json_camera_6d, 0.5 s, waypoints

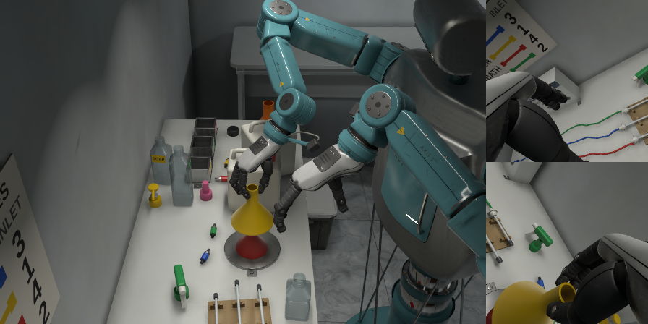R 22 67 1240, -4 80 59, -90 23 -36, 21, tips 15 27 124, 21 61 125, 4 63 126. L 117 88 911, 1 80 60, 95 -19 24, 96, tips 15 12 123, 21 -106 124, 4 -106 125. Base. Camera 1790, -1 -80 -60
{"right": {"position": [0.022, 0.067, 1.240], "rotation": [0.426, 0.550, -0.719, -0.904, 0.227, -0.362], "gripper": 0.021, "thumb": [0.015, 0.027, 0.124], "index": [0.021, 0.061, 0.125], "middle": [0.004, 0.063, 0.126]}, "left": {"position": [0.117, 0.088, 0.911], "rotation": [-0.309, -0.565, 0.765, 0.951, -0.192, 0.242], "gripper": 0.096, "thumb": [0.015, 0.012, 0.123], "index": [0.021, -0.106, 0.124], "middle": [0.004, -0.106, 0.125]}, "base": [0.000, 0.000, 0.000]}

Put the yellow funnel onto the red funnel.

{"right": {"position": [0.023, 0.133, 1.288], "rotation": [0.426, 0.555, -0.714, -0.904, 0.231, -0.360], "gripper": 0.006, "thumb": [0.015, 0.037, 0.121], "index": [0.021, 0.056, 0.124], "middle": [0.004, 0.059, 0.124]}, "left": {"position": [0.118, 0.088, 0.911], "rotation": [-0.309, -0.565, 0.765, 0.951, -0.192, 0.242], "gripper": 0.096, "thumb": [0.015, 0.012, 0.123], "index": [0.021, -0.106, 0.124], "middle": [0.004, -0.106, 0.125]}, "base": [0.000, 0.000, 0.000]}
